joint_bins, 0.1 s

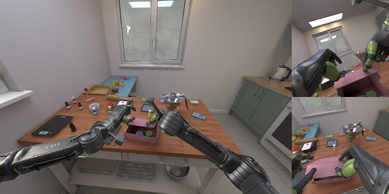R joints 61 18 -55 115 21 -96 110, 529 12 157, 35 57 -74, 86 -52 0, 14, tips 15 26 124, 15 67 125, 6 43 74, -10 40 66, -22 39 59. L joints 64 56 -73 127 -11 -45 98, 533 100 191, 68 -46 -57, -62 7 -78, 14, tips 15 -26 124, 15 -68 125, 6 -44 74, -10 -40 66, -21 -39 60. Torso joints 318. Base. Camera 113 8 519, 88 6 -47, 7 -100 0

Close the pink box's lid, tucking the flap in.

128 128 128 128 128 128 128 36 128 128 128 128 128 128 128 128 128 128 128 128 128 128 128 126 128 127 126 124 132 130 38 128 128 128 128 128 128 128 128 128 128 128 128 128 128 128 128 128 128 128
